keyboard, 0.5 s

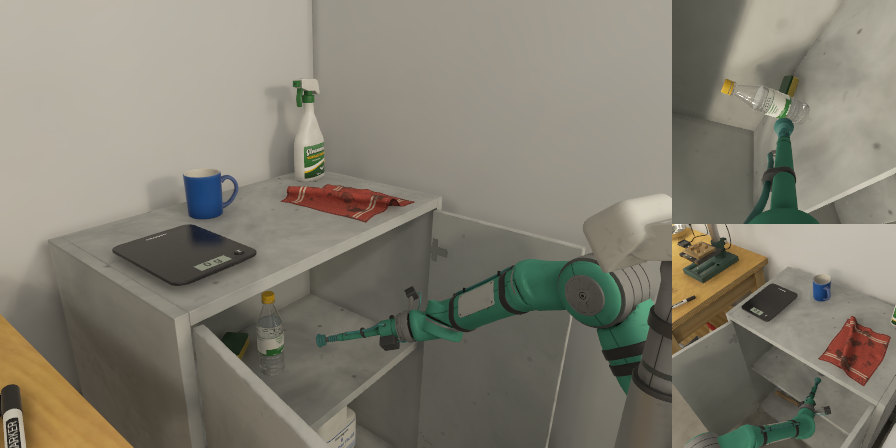R -41 676 1002, -88 37 30, 47 77 44, 40. Camera 790, 0 35 94, 100 0 0

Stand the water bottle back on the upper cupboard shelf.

> d35 r21 s11 k4 l11
